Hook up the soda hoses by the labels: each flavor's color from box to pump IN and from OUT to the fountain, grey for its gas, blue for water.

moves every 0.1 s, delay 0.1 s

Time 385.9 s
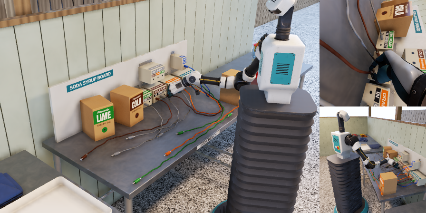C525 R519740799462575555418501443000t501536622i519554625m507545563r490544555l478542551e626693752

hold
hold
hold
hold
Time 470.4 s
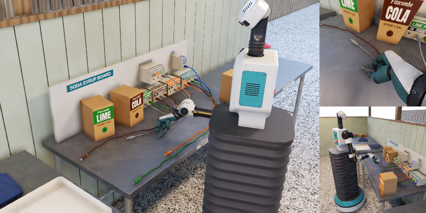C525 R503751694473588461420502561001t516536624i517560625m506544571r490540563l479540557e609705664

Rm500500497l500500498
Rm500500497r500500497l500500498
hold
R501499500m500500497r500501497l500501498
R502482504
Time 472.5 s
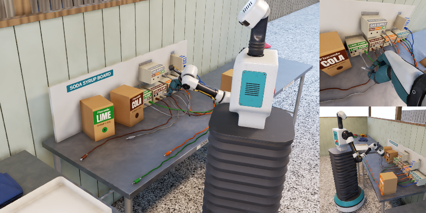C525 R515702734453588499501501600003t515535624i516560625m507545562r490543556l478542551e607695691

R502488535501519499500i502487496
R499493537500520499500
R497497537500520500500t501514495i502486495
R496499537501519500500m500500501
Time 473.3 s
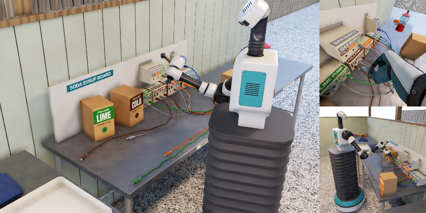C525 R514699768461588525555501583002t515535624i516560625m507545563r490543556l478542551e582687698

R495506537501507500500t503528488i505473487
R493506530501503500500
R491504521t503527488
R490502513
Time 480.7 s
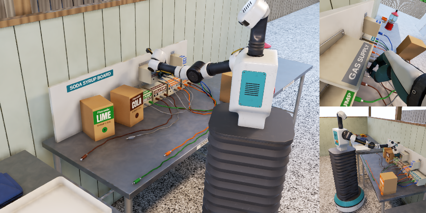C525 R502701791476594524569499573000t516543622i517556625m507545563r490543556l478542551e551660701

R501498499500500500500i500498499m500499504r500499503l501499503
Rm500499504r500499504l500499503
Rt500501500i500496499m500500503l500499503
Rm500500503r500499502
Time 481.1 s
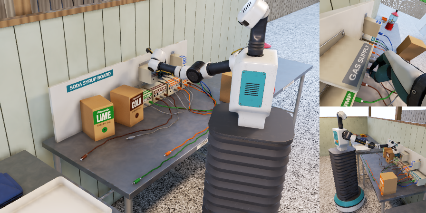C525 R502701791476594524569499573000t515541622i517555624m507544567r490542560l478540554e551659701

hold
R501497498r500500501
hold
R501498498
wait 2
Rt500498501i500500499m499500501r500500501l501500501
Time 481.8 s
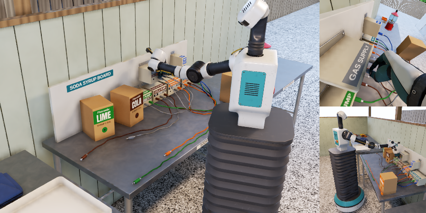C525 R502701791476594524569499573000t515541623i516554624m507544570r490541562l478540556e551659701

Rt500492502i499506501m499500502r500499503l501499502
Rt500489501i499509501m500499504l500499504
Rt500489501i499509501r500499503l500499502
Rm500500502l500500502
Rt500497500
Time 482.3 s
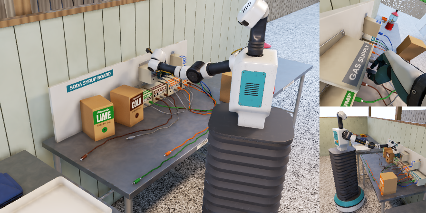C525 R502701791476594524569499573008t515530624i516563625m507543574r490540565l479539559e551659701

Rr500500501
R502498498501500501500
R506501495503499504500
R510505491505497507500
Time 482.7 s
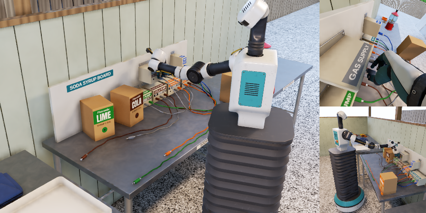C525 R502701791474593525569500573010t515529624i516564625m506544574r490540566l479539560e552660701

R512507489507496509500
R513505489510496511500
R512502489511496512500
R508500492507498508500
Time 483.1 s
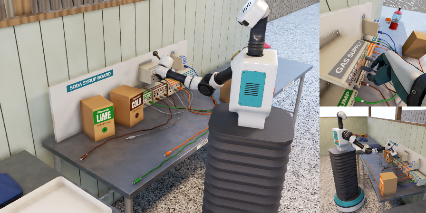C525 R506704787460585534565500576010t515529624i516564625m506544574r490540566l479539560e567677700

hold
hold
hold
hold
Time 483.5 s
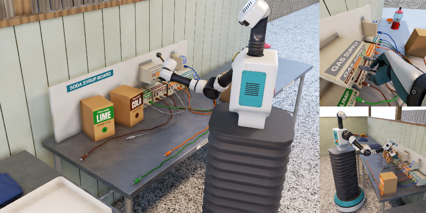C525 R507704787456582537564500577010t515529624i516564625m506544574r490540566l479539560e574682700

Rt500504500i500497500
R502498499
hold
Rt500503500i500497500
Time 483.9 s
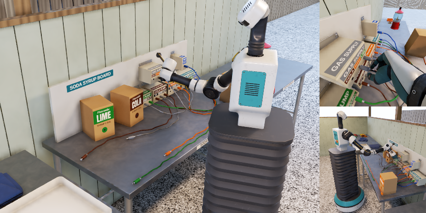C525 R507704787456582537564500577005t515533624i516561625m506544574r490540566l479539560e574682700

Rt500503500i500497500
Ri500497500
Rt499503500i500496500
R501497499t499503500
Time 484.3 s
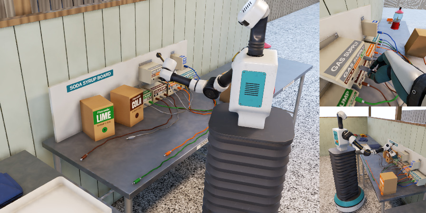C525 R507704787456582537564500577000t515535624i516558625m506544574r490540566l479539560e574682700

R501496499t500503500i501496500
R501495499i500498499
R499495500t501507497i501493497m500500498r500501498l500501498
R497496500t502513495i502488495m500500497r500500497l501500497
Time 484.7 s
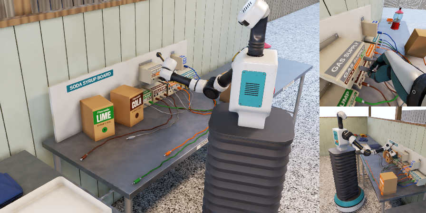C525 R507703787456582537564500577000t515537624i516556625m506544574r490540566l479539559e574681700

R496497500i502488496m500500497l501500497
R496498501t501504499i501495499m500500497r500500497l501500497
Rt500502500i501496499m500500497r500500497
R497499500m500500497
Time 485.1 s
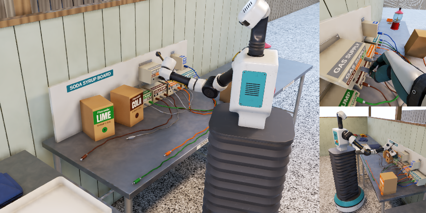C525 R507703787456582537564500577000t515541623i516554625m506544570r490540562l479539556e572680700

Rr500501498l500501499
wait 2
R496501501
R495502502
R493501502
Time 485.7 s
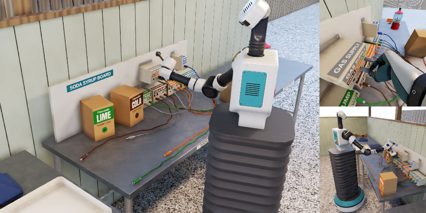C525 R507703787457582537564500577000t515541623i517554625m506544568r491541560l479540555e572680700

R491501503
R489501503
R488501504500499501500
Rt506503500i501495499r499500500
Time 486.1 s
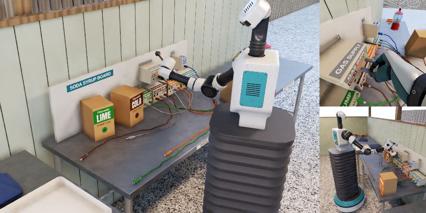C525 R506702788457582537564499577000t511541623i517554625m506544568r491541560l479540555e570679700

Rt507502500
hold
hold
R491503502
R490502502
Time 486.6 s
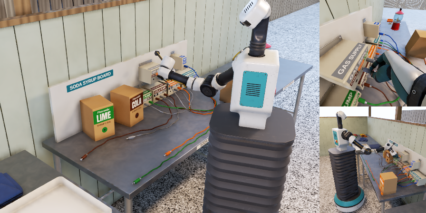C525 R505702788456582537564500577000t508542622i517554625m506544568r490541560l479540555e569678700

hold
R492503502
hold
hold
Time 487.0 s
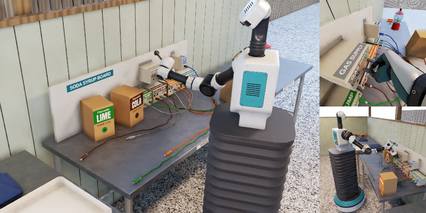C525 R504702789457582537564500577000t506542621i517555626m506544568r490541560l479540555e568678700

R491503502
hold
R490505502
hold
R491505500
